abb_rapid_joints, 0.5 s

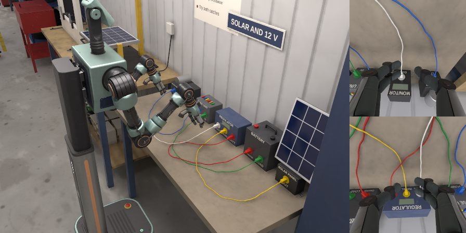R joints 9 -7 124 -7 -111 -94, 487 -216 1010, 37 1 -93, -1 100 0, 28, tips 0 -23 145, 12 22 146, -12 22 147. L joints 9 -3 125 -3 -112 -91, 484 229 1010, 37 0 -93, 0 100 0, 27, tips 0 23 145, 12 -22 147, -12 -22 147. Torso joints 795. Base. Camera -342 -1455 1964, 41 75 -52, 87 -48 -1
T_ROB_R: MoveAbsJ [9.0,-7.0,124.3,-6.9,-111.4,-94.4], vmax, fine, tool0;
T_ROB_R: g_MoveTo 27.6;
T_ROB_R: Set_thumb [0.0,-22.9,145.2];
T_ROB_R: Set_index [11.5,21.9,146.3];
T_ROB_R: Set_middle [-11.5,21.8,146.5];
T_ROB_L: MoveAbsJ [8.8,-2.8,124.9,-2.9,-112.0,-91.5], vmax, fine, tool0;
T_ROB_L: g_MoveTo 27.1;
T_ROB_L: Set_thumb [0.0,22.5,145.3];
T_ROB_L: Set_index [11.5,-21.6,146.7];
T_ROB_L: Set_middle [-11.5,-21.7,147.0];
Set_torso [794.9];
Set_base [0.0,0.0,0.0];

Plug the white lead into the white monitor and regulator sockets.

T_ROB_R: MoveAbsJ [8.2,-6.8,125.6,-6.8,-111.7,-94.4], vmax, fine, tool0;
T_ROB_R: Set_thumb [0.0,-22.8,145.2];
T_ROB_R: Set_index [11.5,22.0,146.3];
T_ROB_R: Set_middle [-11.5,21.7,146.6];
T_ROB_L: MoveAbsJ [7.6,-2.9,126.6,-3.1,-111.8,-91.7], vmax, fine, tool0;
T_ROB_L: g_MoveTo 26.9;
T_ROB_L: Set_thumb [0.0,23.0,145.9];
T_ROB_L: Set_index [11.5,-22.0,147.1];
T_ROB_L: Set_middle [-11.5,-21.9,147.2];
Set_base [-0.3,0.0,0.0];
